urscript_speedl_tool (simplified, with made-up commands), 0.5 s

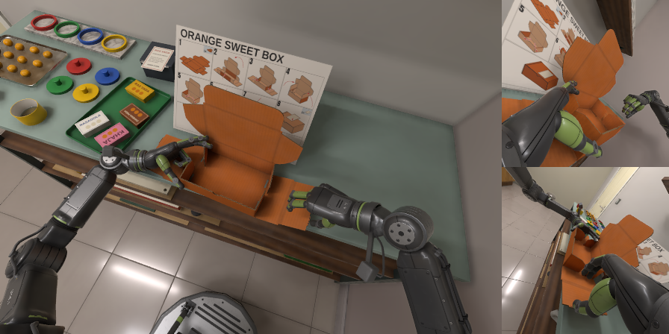R 165 554 162, -20 97 12, -80 -23 56, 52, tips 15 13 124, 24 80 125, 6 80 125, -10 40 66, -21 39 59. L -126 594 297, 83 12 -54, -56 23 -80, 96, tips 13 8 124, 25 -142 99, 13 -130 119, -10 -37 59, -21 -38 54. Base. Camera 1510, 6 89 46, 100 -6 0

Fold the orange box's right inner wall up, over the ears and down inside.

right: speedl(in_tool([0.000, -0.012, -0.002, -0.04, 0.00, -0.04]), a=5)
right: rq_move(117)
right: set_thumb([0.000, 0.000, 0.000])
right: set_index([0.000, 0.000, 0.000])
right: set_middle([0.000, 0.000, 0.000])
right: set_ring([0.000, 0.000, 0.000])
right: set_little([0.000, 0.000, 0.000])
left: speedl(in_tool([-0.003, 0.003, 0.002, 0.00, 0.00, -0.04]), a=5)
left: rq_move(0)
left: set_thumb([-0.007, -0.001, 0.001])
left: set_index([0.000, 0.000, 0.000])
left: set_middle([-0.011, 0.004, 0.002])
left: set_ring([0.000, 0.000, 0.000])
left: set_little([0.000, 0.000, 0.000])
set_base([0.000, 0.000, 0.000])
